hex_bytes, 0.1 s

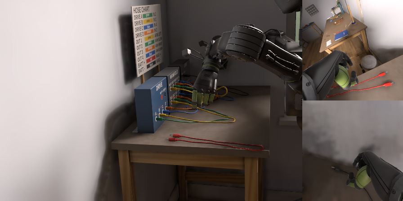R 343 416 2093, -20 97 11, 48 0 88, 14, tips 18 27 107, 18 67 108, 6 43 74, -10 40 66, -21 39 59. L 129 365 1224, -23 97 8, 31 0 95, 9, tips 18 -30 106, 18 -65 108, 7 -43 74, -10 -40 66, -22 -39 59. Base. Camera 504, -2 26 97, 100 7 0

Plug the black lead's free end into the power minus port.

7DF82B8807FC808808DC7800800800800800800800800800800800800800800800800800800800800800E66800800800800800800800800800800800800800800800800800800
